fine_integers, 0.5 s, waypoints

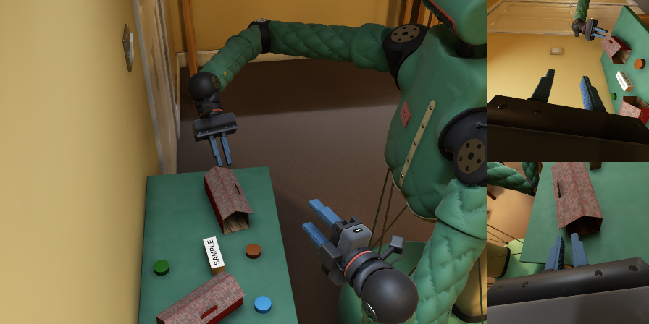R 633 -49 51, -13 77 -63, 99 17 0, 14. L 509 376 253, 37 -93 0, 19 8 -98, 45. Camera 719 1082 1008, -9 -76 -65, -99 15 -3
63300,-4938,5150,-15227,-18030,-7236,1426,50865,37636,25261,-1753,19700,-18874,4524

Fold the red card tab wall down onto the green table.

64105,-9860,11277,-15251,-18055,-7165,4526,50843,37597,25290,-1831,19685,-18905,4524
